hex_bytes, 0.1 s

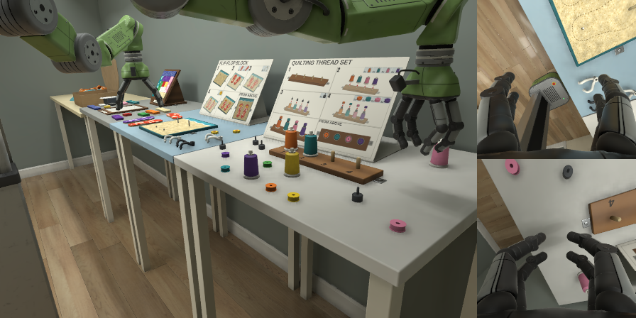R 355 188 602, 0 100 0, -35 0 94, 32, tips 18 -24 147, 18 25 147, -18 25 147, -18 -24 146. L -366 161 1150, 0 100 0, 99 0 13, 126, tips 18 74 147, 18 -74 147, -18 -74 147, -18 74 147. Base. Camera 297, -2 32 95, 100 5 0

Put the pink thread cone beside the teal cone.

7F87E97FE800800800BEB800800800800800800800800800800800800800800800800800800000800800800800800800800800800800800800800800800
